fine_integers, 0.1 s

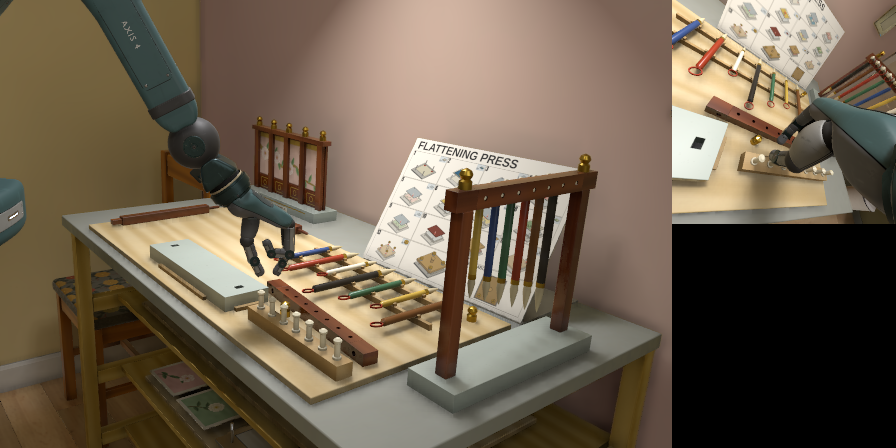R 554 124 105, 2 -2 -100, 97 25 1, 4, tips 15 33 123, 16 61 125, 7 43 74. Base. Camera 654 -841 462, 1 96 -28, 100 1 5
55382,12365,10530,19134,24602,-102,420,1548,3285,12346,1586,6065,12471,656,4345,7355,0,0,0

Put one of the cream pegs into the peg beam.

54239,12191,9529,19220,24026,1219,878,1562,2946,12446,1518,6391,12573,654,4343,7456,0,0,4
